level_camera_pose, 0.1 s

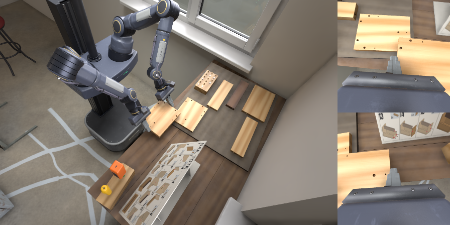R -31 903 457, 47 79 -40, -62 -3 -78, 0. L 101 905 629, 50 79 -35, -58 2 -81, 0. Base. Camera 970, 8 84 53, 100 -9 0
R492726364547579460438497422000 L525726407550579465442502419000 B500500500

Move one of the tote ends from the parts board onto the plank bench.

R494726367549579463439500421000 L523726405549579463440499420000 B500492500
